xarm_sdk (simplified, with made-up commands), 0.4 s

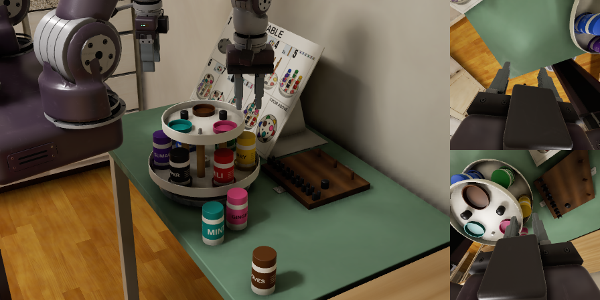R 454 -132 197, 0 0 -100, 83 -55 0, 31. L 411 197 200, 1 0 -100, -67 -74 0, 60. Base. Camera -275 -1000 704, 53 69 -48, 79 -61 0
right.set_servo_cartesian([453.7, -132.2, 196.6, -179.8, 0.2, 56.6])
right.set_gripper_position(280)
left.set_servo_cartesian([410.7, 197.4, 200.3, -179.8, -0.3, -42.0])
left.set_gripper_position(539)
base.move(0.0, 0.0, 0.0)

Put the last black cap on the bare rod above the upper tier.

right.set_servo_cartesian([488.8, -181.8, 167.2, -180.3, 0.2, 39.9])
left.set_servo_cartesian([410.2, 197.5, 200.4, -179.8, -0.3, -42.0])
